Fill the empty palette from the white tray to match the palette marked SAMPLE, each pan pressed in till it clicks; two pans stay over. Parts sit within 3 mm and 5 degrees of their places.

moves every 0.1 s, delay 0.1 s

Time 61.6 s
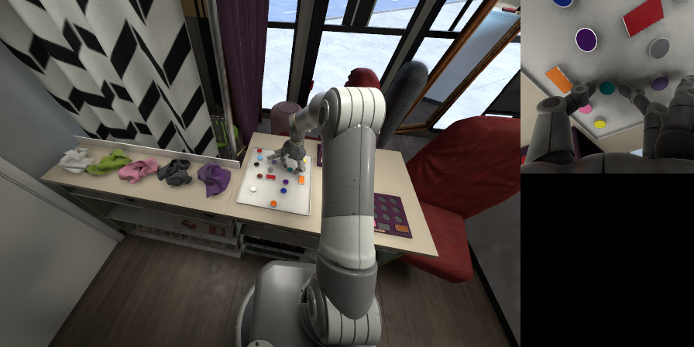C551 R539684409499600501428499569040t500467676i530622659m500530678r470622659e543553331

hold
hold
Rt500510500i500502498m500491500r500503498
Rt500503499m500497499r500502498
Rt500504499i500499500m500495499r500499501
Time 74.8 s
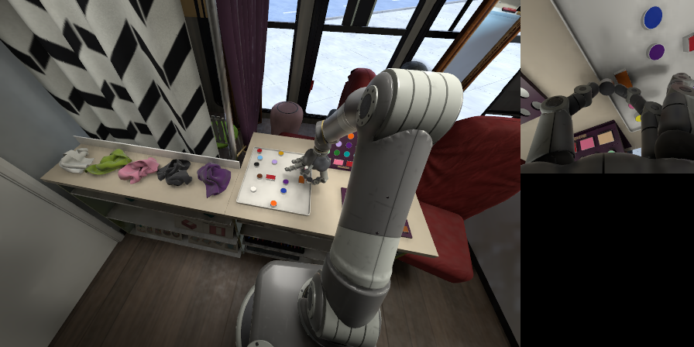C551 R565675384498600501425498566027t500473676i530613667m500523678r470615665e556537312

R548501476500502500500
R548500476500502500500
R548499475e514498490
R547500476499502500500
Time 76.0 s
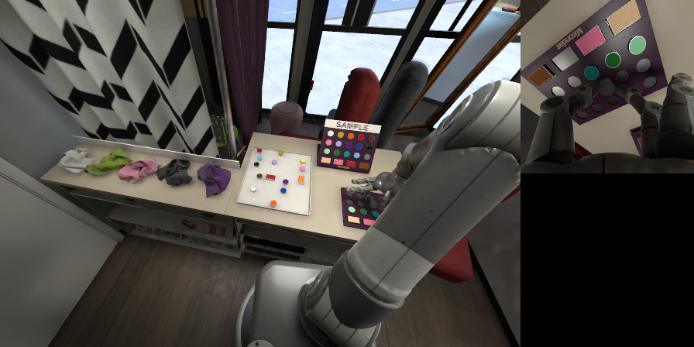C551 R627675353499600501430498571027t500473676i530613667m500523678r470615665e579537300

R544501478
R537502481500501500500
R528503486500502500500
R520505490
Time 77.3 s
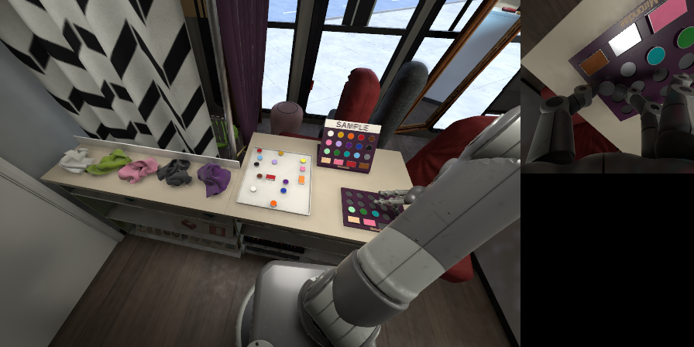C551 R651679341499600501433499574027t500473676i530613667m500523678r470615665e592543298

R501510501
R500507500
R499503500
hold
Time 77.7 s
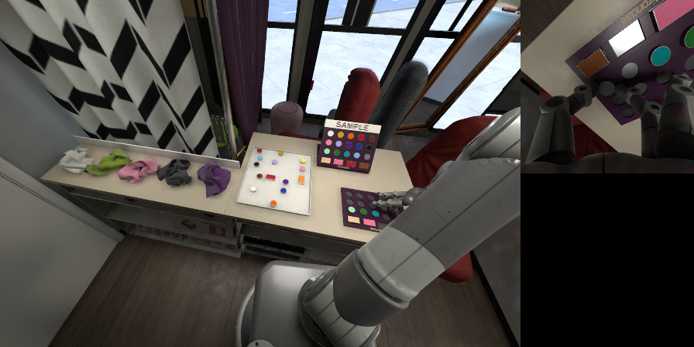C551 R651682341499600501433499574027t500473676i530613667m500523678r470615665e593545299

R500501500
hold
Rt500501499i500504497m500498499r500502498
Rt500501500i500502499m500499500r500501499
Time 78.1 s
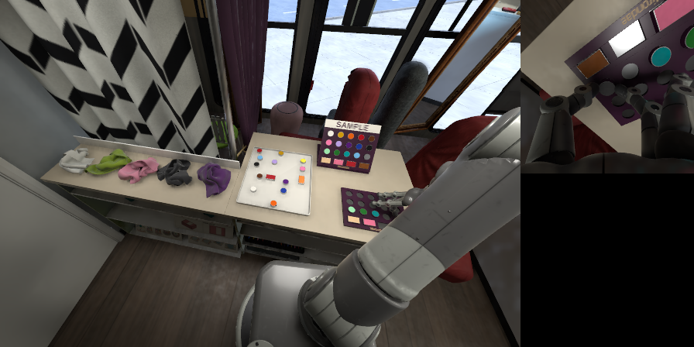C551 R652683341499600501433499574026t500474676i530613667m500523678r470615665e593545299

Rt500499500i500501500m500501500r500501499
Rt500497500m500502500
Rt500496501m500503500r500503498
Rt500494501m500504500
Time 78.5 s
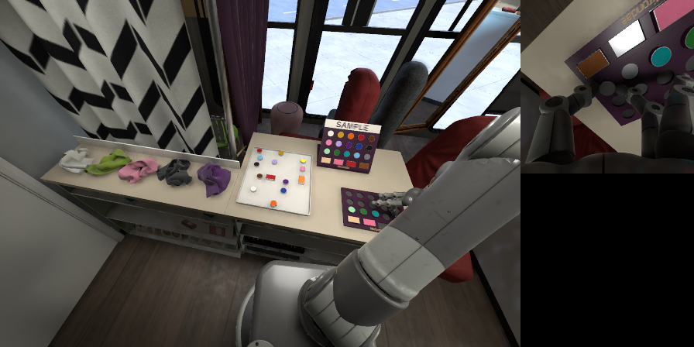C551 R651683341499600501433499574029t500473675i530613667m500525678r470612668e593545299

Rt500493501i500506495m500505500r500508494
Ri500507494m500503500r500507494
Rt500494500i500510492r500506495
Rt500495500r500505496
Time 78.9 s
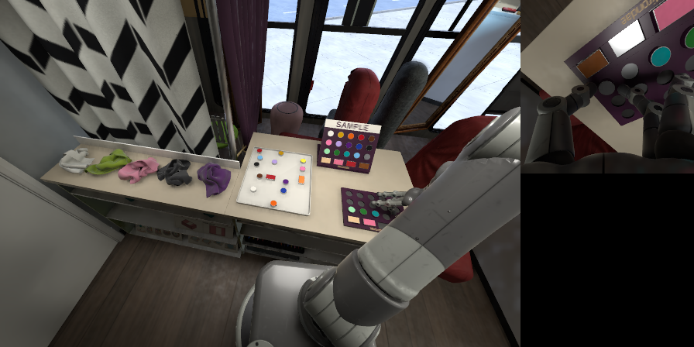C551 R651683341499600501433499574037t500469676i530614666m500530678r470617664e593545299

R500499499t500495500i500509493r500508493
R500493500r500505496
R498487502501500501500t500501500i500503497r500503497
R489490512502500502500t500503500
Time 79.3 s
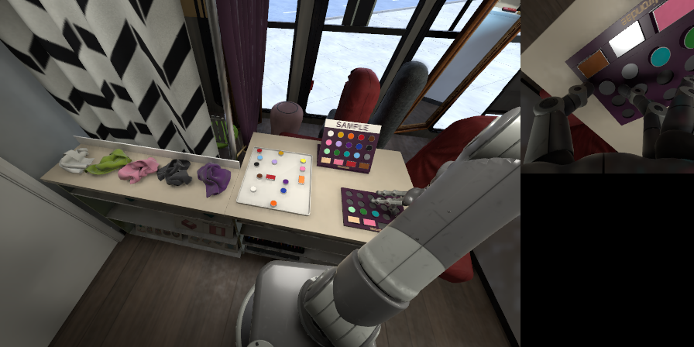C551 R651681341499600501433499574043t500464676i530623659m500530678r470624658e592544298

R481497521503500503500r500502498
R486504516i500504497r500504496
R495507506501500501500
R500508500t500501500i500502498
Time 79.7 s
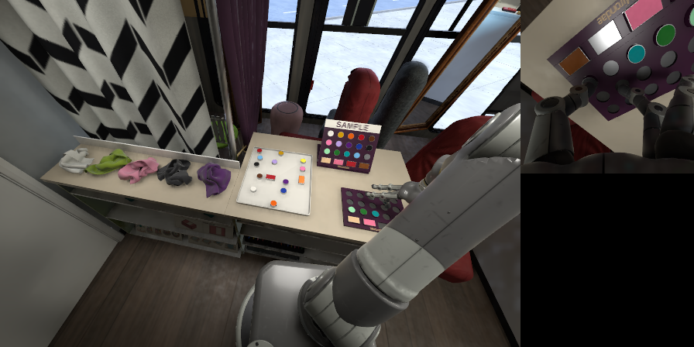C551 R646680347496600504433495574040t500467676i530622659m500530678r470622660e591544299

R500509500r500503497
Rt500500501
hold
hold
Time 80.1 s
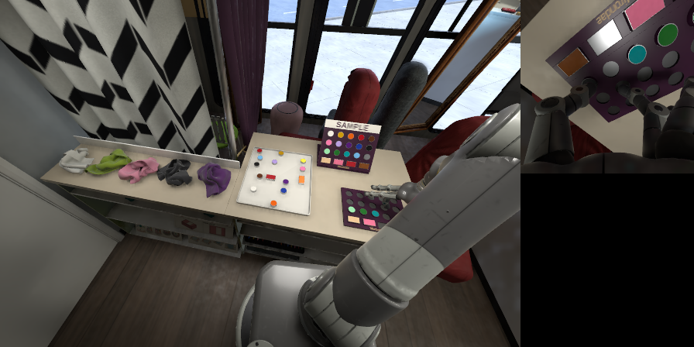C551 R646680347497600504433495574038t500469675i530625657m500530678r470621660e592544300

R499498501501501501500t500499502r500503497
R495490502501502501500
R483486506501505501500
R468486512501508500500r500503497
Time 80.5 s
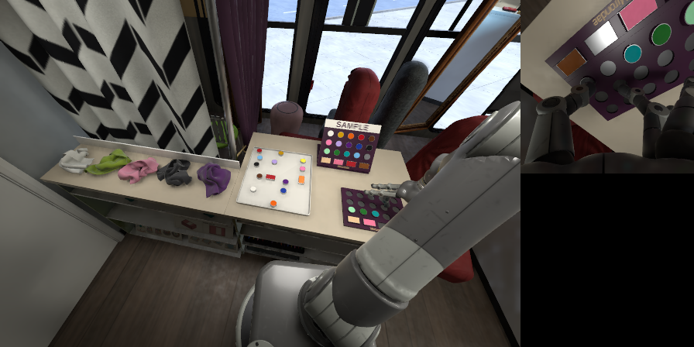C551 R642677349497600504436495577039t500468677i530624657m500530678r470620661e588542299

R457492517500509500500t500500499
R451497518499509500500r500503497
R450500518499508500500r500503497
R450500519500508500500r500503497
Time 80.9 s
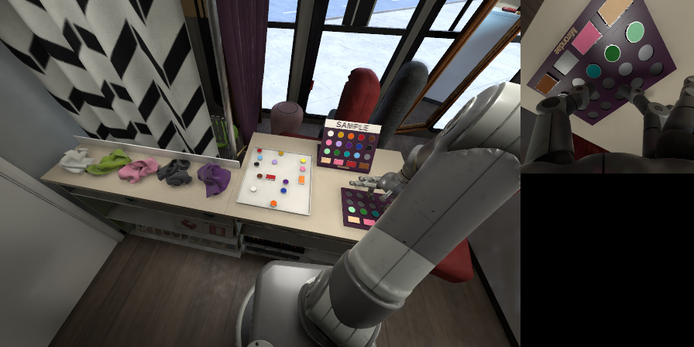C551 R622675356498600504447495585039t500468676i530624657m500530678r470618663e576537301

R450500519500509501500r500503497
R450500519500509501500
R450500519500509500500e473496508
R450500518499509500500
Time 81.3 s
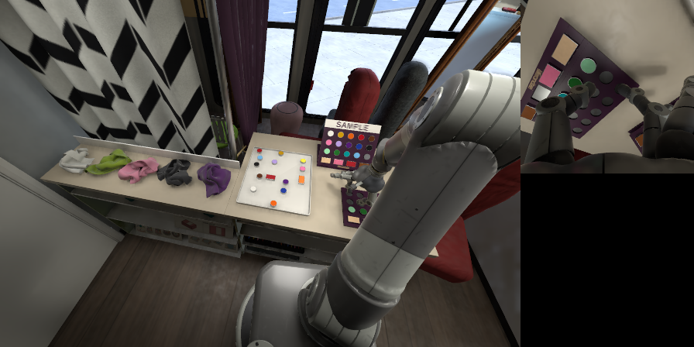C551 R600675365498600504460495592039t500468676i530624657m500530678r470616665e565534304

R450500518499508500500
R450500519500508500500
R450500519500509500500
R450500519500509501500
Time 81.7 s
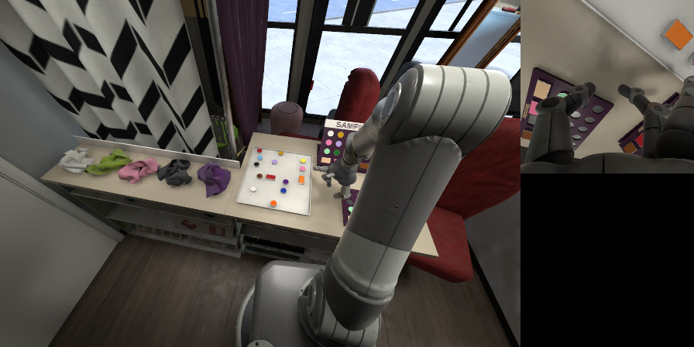C551 R580675372499600504471496596039t500468676i530624657m500530678r470616665e556534306

R450500519500508501500
R450500519500508500500
R450500518500509500500
R450500519500509500500
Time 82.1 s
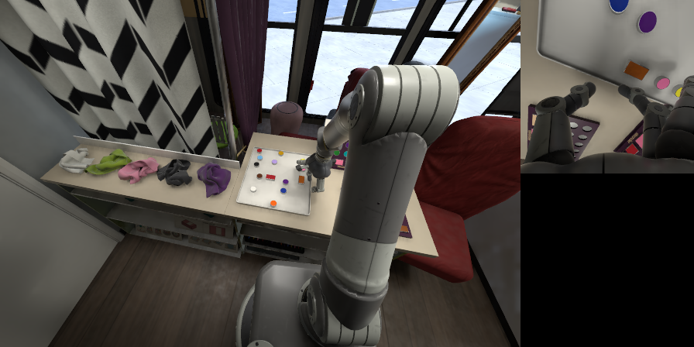C551 R558675380500600503485497599039t500468676i530624657m500530678r470616665e546535310

R451500519499508501500
R450500519500508501500
R450500518500509500500
R451500518500509500500
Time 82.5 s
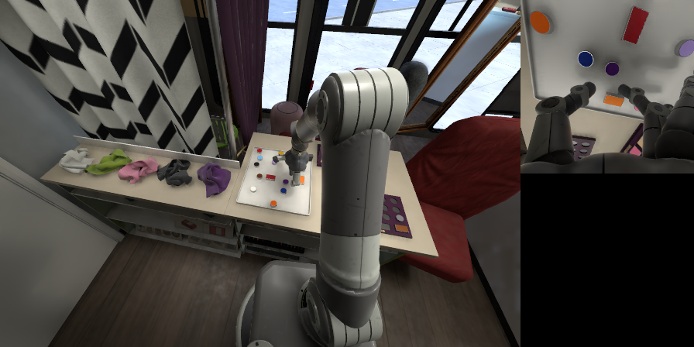C551 R536675388500600502498498600039t500468676i530624657m500530678r470616665e536538314

R456501517500509501500
R462501515500508501500
R471503511500508500500
R480505507500508500500
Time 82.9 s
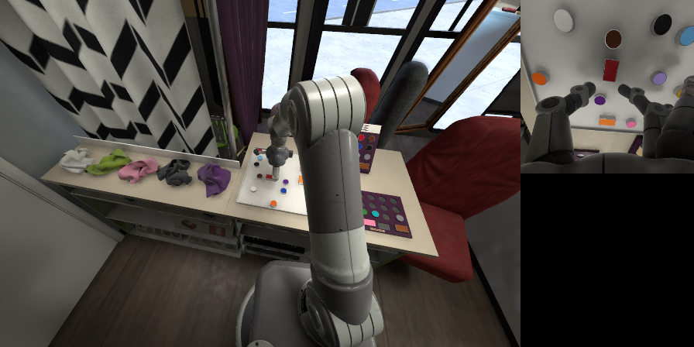C551 R517675395500600502512498599039t500468676i530624657m500530678r470616665e526543318

R490506504500506501500
R497507501500503501500
hold
R500502500501500500500
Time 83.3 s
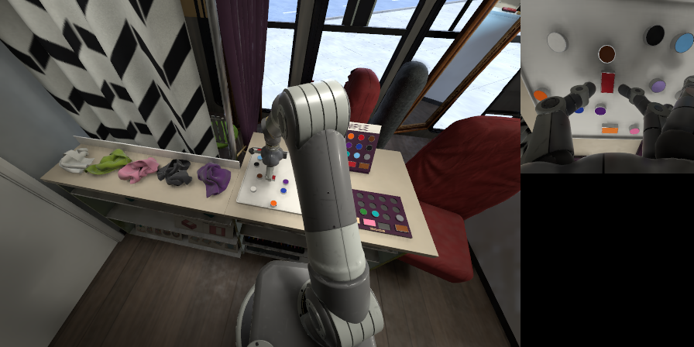C551 R513678397500600501520499598039t500468676i530624657m500530678r470616665e522546321

hold
hold
hold
R501507501
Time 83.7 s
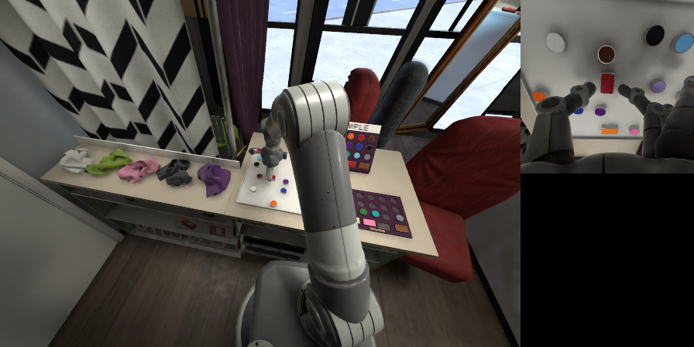C551 R513679397500600502520498598039t500468676i530624657m500530678r470616665e522546321

R502513501
R502513501
R501510500
hold
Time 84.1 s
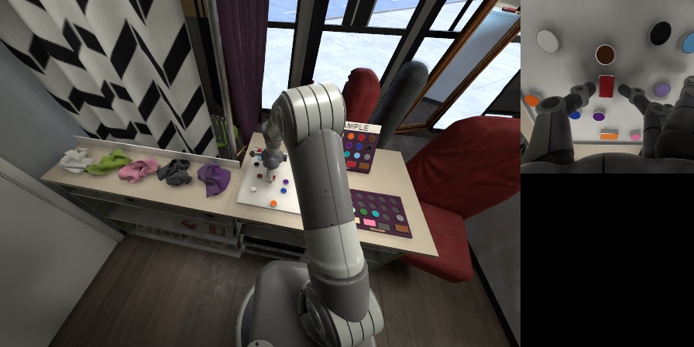C551 R514683397500600502520498598039t500468676i530624657m500530678r470616665e522548323

hold
R500500500
hold
Rt500504500m500495500r500509492
Rt500511500m500489500
Rt500502500i500498502m500495499r500507494
